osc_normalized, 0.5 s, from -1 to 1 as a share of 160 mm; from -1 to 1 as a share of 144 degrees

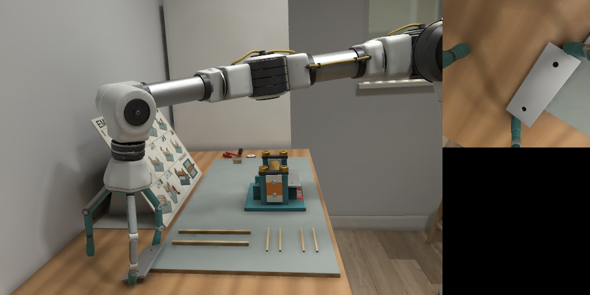R 750 50 18, 14 -3 -99, -98 17 -14, 134, tips 0 -72 200, 65 37 199, -64 37 199. Base. Camera 556 721 379, -1 -97 -23, -100 2 -6

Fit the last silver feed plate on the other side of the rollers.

[-0.038, -0.035, 0.109, -0.001, 0.005, 0.026, -0.36, 0.000, 0.000, 0.000, -0.013, -0.004, 0.001, 0.008, -0.001, 0.000, 0.000, 0.000, 0.000]
